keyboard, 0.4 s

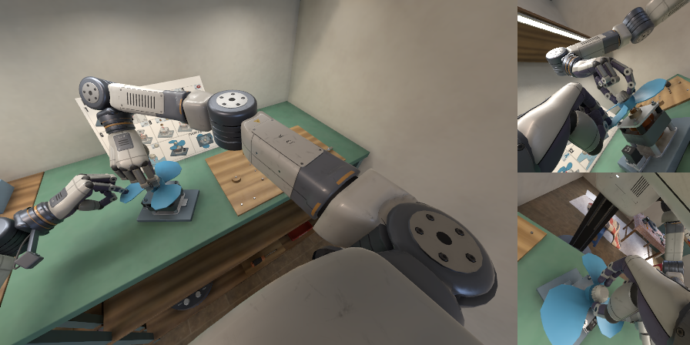R -301 368 324, -1 100 -2, 45 -2 -89, 36, tips 15 21 124, 23 72 126, 7 73 125, -10 40 66, -21 39 60. L -379 389 301, 56 57 60, -39 82 -42, 0, tips 21 -44 81, 18 -41 121, 6 -44 75, -10 -40 66, -22 -39 60. Base. Camera 513, 0 73 69, 100 0 0

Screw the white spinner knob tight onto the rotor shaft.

R> a1 q2
